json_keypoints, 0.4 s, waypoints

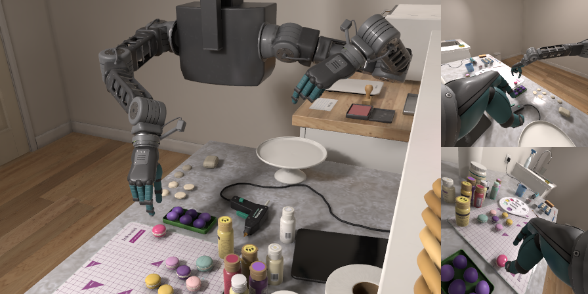R 691 110 95, -1 9 -100, 97 25 1, 26, tips 15 18 124, 15 75 125, 6 43 74, -10 40 65. L 395 387 298, -20 -50 -84, -90 43 -4, 28, tips 15 -17 124, 15 -76 125, 6 -44 74, -10 -40 66. Base. Camera 1383 612 637, -82 -38 -43, -41 91 -3
{"right": {"points": [692.5, 99.6, 214.2, 668.7, 104.4, 94.5, 712.9, 116.1, 94.9], "thumb": [15.2, 18.3, 124.2], "index": [15.5, 74.7, 125.1], "middle": [6.1, 43.2, 73.6], "ring": [-10.1, 39.8, 65.1]}, "left": {"points": [419.1, 447.3, 398.7, 373.1, 397.2, 296.9, 416.4, 376.4, 299.0], "thumb": [15.1, -16.9, 123.9], "index": [15.3, -76.4, 125.1], "middle": [6.0, -43.5, 73.6], "ring": [-10.0, -40.3, 65.6]}, "base": [0.0, 0.0, 0.000]}

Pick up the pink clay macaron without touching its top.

{"right": {"points": [694.4, 96.8, 181.9, 667.5, 101.0, 62.0, 718.9, 114.4, 62.7], "thumb": [14.3, 13.5, 124.1], "index": [14.7, 80.1, 124.9], "middle": [6.1, 43.8, 74.3], "ring": [-10.1, 39.5, 65.7]}, "left": {"points": [439.7, 448.5, 381.0, 381.6, 387.9, 291.4, 424.8, 359.8, 297.5], "thumb": [14.7, -14.1, 124.1], "index": [15.0, -79.0, 124.9], "middle": [6.0, -43.6, 73.9], "ring": [-10.0, -40.3, 65.9]}, "base": [0.0, -0.1, 0.000]}
